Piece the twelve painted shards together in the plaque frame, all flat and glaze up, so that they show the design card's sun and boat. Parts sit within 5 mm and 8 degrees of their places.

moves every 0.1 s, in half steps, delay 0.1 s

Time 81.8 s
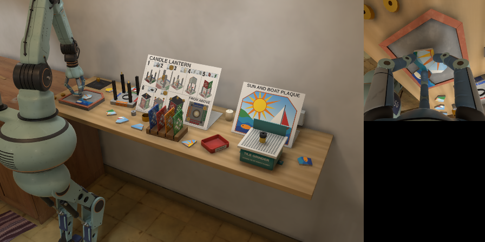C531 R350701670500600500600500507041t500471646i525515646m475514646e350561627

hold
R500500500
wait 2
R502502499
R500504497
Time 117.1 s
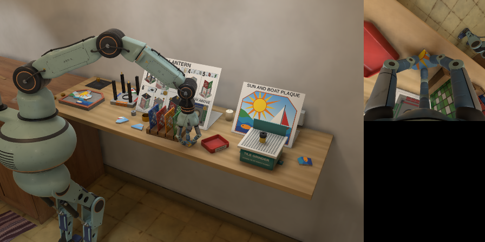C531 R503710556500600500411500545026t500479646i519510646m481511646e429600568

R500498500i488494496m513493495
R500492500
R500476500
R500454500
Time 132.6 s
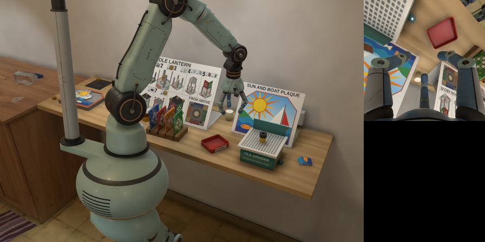C531 R552673561500600500412499548063t500460647i534520647m466520647e487555534

R614500440499562498500
R615500439499564498500
R614500440500564500500
R614500440500564500500
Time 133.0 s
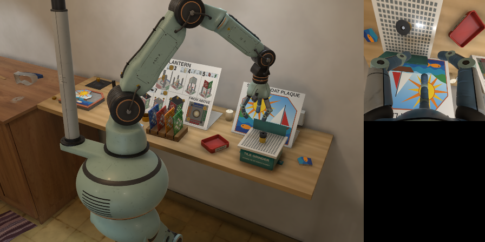C531 R577673547499600500443500582063t500460647i535520647m466520647e502563531

R612500441499564498500
R614500440499564498500
R611500440500564497500
R611506440500564497500
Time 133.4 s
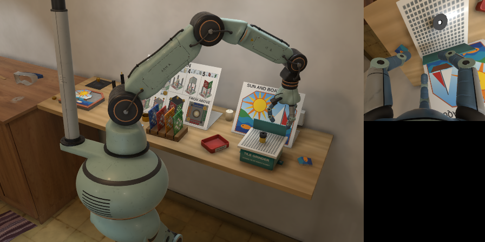C531 R601673534499600500489500599063t500460647i535520647m466520647e518576525

R594538451499560498500
R575574462499558498500
R549600478500544497500
R524608491500528497500
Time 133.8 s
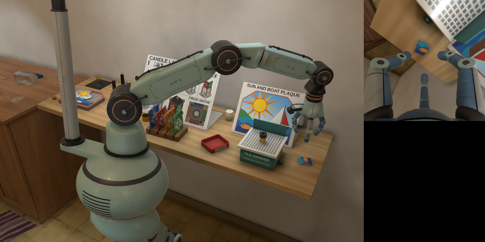C531 R619684523499600500533500594063t500460647i535520647m465520647e534599518

R509602498
R501584502
R500560503
R501538502
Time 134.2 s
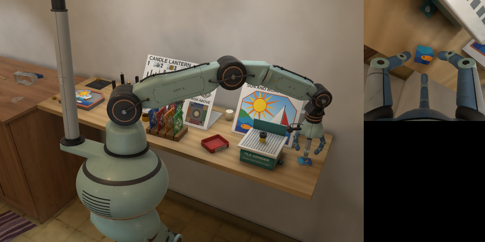C531 R621704522500600500541500591063t500460647i535520647m465520647e539612518

R501520502
hold
hold
R500500500500502500500
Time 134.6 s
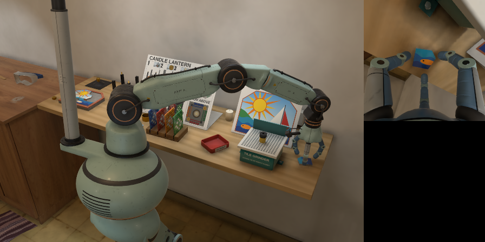C531 R621707523500600500540500591063t500460647i535520647m465520647e539615518

hold
hold
hold
R500510500t500512500i489494500m510494500
R500518500
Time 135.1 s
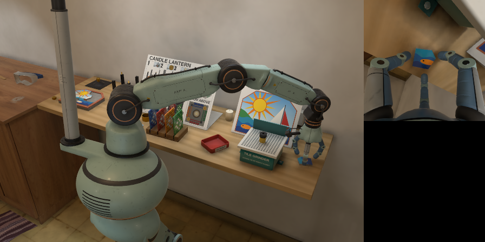C531 R621707523500600500541500591063t500460647i535520647m465520647e539615518

R500514500t500512500i489494500m510494500
Rt500508500i490494500m510494500
Rt500503498i496498498m504498498
Rt500507497i491494496m509495496
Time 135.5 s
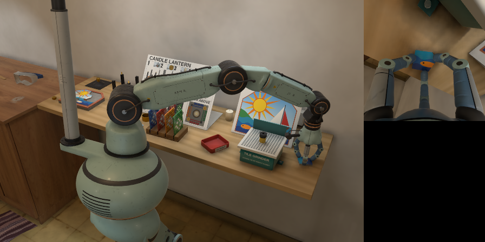C531 R621710523500600500541500591041t500472647i525515648m475515647e540616518

R500504500t500507498i490494496m510495496
R500500500t500508498i489494496m512494496
R500498500
R500494500t500508497
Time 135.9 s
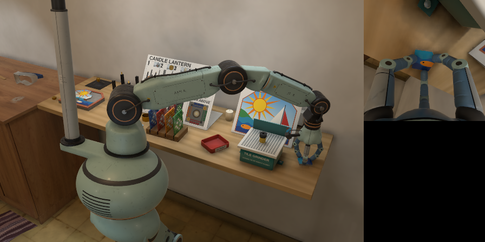C531 R621709523500600500541500591038t500474646i524514647m475514647e540616518

R500476500
R498454501
R496426501
R494404502
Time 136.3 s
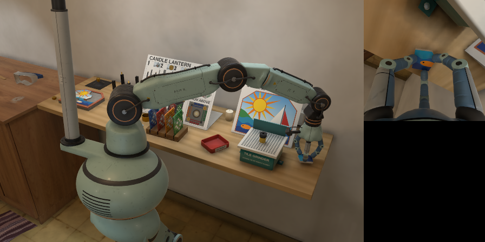C531 R621704523500600500541500591038t500474646i524514647m475514647e539613518

R479390509
R461388519
R436400532
R415420541
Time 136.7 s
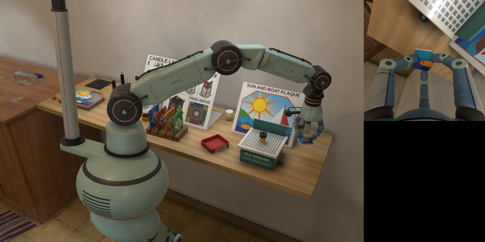C531 R617682525501600500541500591038t500474646i524514647m475514647e533596519

R401446550
R391464556
R386482557
R388494556
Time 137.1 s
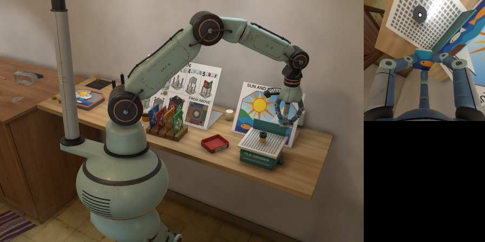C531 R597669536501600500541500591038t500474646i524514647m475514647e516573525

R386500557
R384500557
R384500557
R386500557
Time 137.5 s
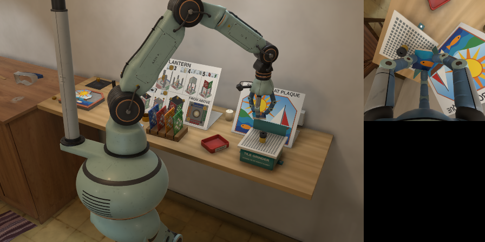C531 R573668548501600500541500591038t500474646i524514647m475514647e499560530

R386502557
R386502557
R388500556
R386500557
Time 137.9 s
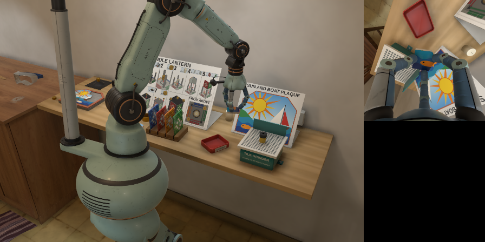C531 R548668561501600500541500591038t500474646i524514647m475514647e484553532

R388502559
R391502556
R392504555
R400508551
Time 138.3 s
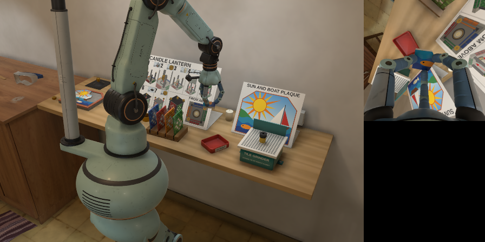C531 R524668574501600499541500591038t500474646i524514647m475514647e471548532

R416512543
R431514536
R453518525
R474518516
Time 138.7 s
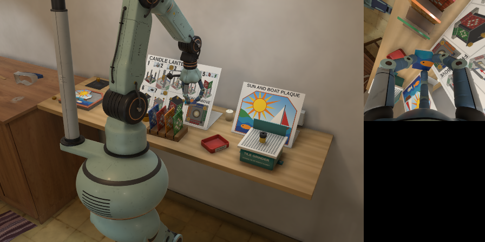C531 R505671583501600499541500591038t500474646i524514647m475514647e466547533

R488512507
R497504503
R500500500501500502500
hold
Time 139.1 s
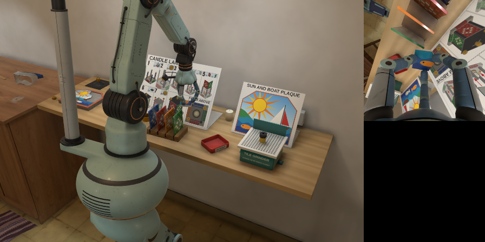C531 R501673586500600500541500591038t500474646i524514647m475514647e466548535

hold
hold
B500503500
B500508500
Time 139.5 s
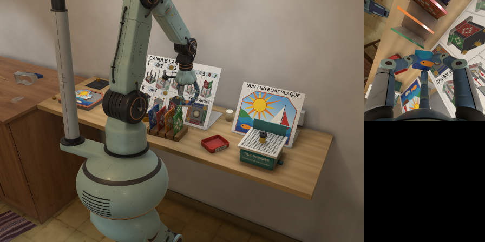C531 R501673586500600500541500591038t500474646i524514647m475514647e466548535

B500514500
B500520500
B500525500
B500528500
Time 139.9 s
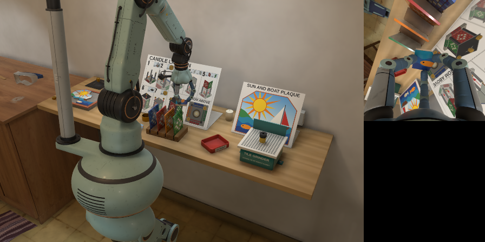C531 R495673589500600500541500591038t500474646i524514647m475514647e461548537

B500531500
B500534500
B500536500
B500536500
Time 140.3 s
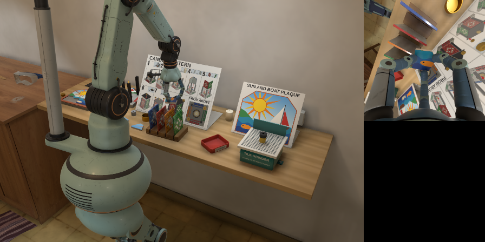C531 R482673594500600500541500591038t500474646i524514647m475514647e449548543

B500535500
B500533500
B500531500
B500528500
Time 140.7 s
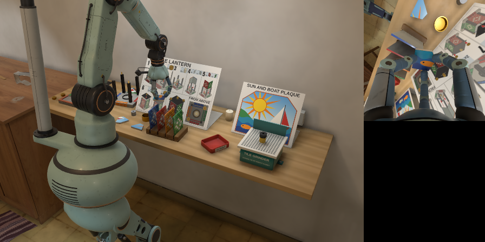C531 R469673601500600500541500591038t500474646i524514647m475514647e435548549

B500524500
B500518500
B500513500
B500507500
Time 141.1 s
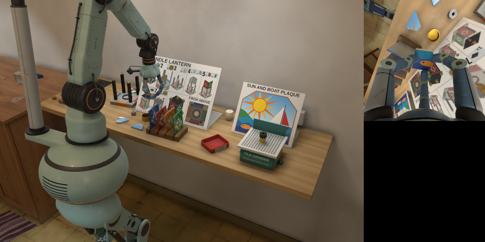C531 R459673605500600500541500591038t500474646i524514647m475514647e425548554

hold
hold
R484502508
R458506519500502500500
